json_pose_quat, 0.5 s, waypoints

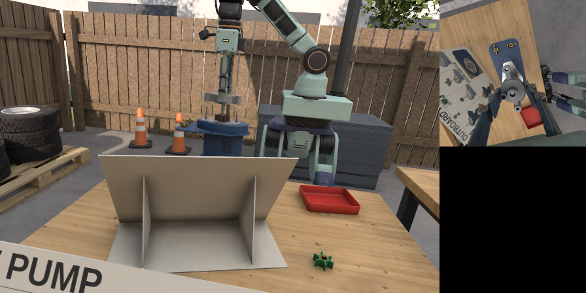R 417 -306 351, 0 0 -100, -100 0 0, 56. Base. Camera 1276 -177 479, -93 -14 -33, -17 98 7
{"arm": {"position": [0.417, -0.306, 0.351], "rotation": [0.001, 0.707, -0.707, 0.001], "gripper": 0.056}, "base": [0.000, 0.000, 0.000]}

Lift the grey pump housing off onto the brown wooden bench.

{"arm": {"position": [0.408, -0.375, 0.395], "rotation": [0.001, 0.707, -0.708, -0.001], "gripper": 0.040}}
